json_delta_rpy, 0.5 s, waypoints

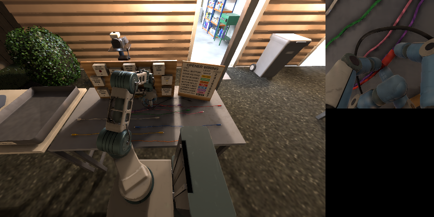R 36 -577 49, -3 0 -100, 5 -100 0, 2, tips 0 -9 157, 43 0 157, 0 12 156, 24 0 99. Base. Head -90 48. Camera -60 84 727, 0 -67 -74, -100 0 0

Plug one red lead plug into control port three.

{"arm": {"position": {"x": 0.3, "y": -0.1, "z": 1.4}, "rotation": {"roll": 0.1, "pitch": 0.0, "yaw": 0.0}, "grip": 0.00, "thumb": {"thumb_x": 0.0, "thumb_y": 5.5, "thumb_z": -3.1}, "index": {"index_x": -8.0, "index_y": 0.0, "index_z": 0.9}, "middle": {"middle_x": 0.0, "middle_y": -5.5, "middle_z": -2.4}, "ring": {"ring_x": -0.3, "ring_y": 0.0, "ring_z": 0.1}}, "base": {"forward": -0.1, "left": 0.0, "turn_left": 0.0}, "head": {"pan": 0.1, "tilt": 0.0}}
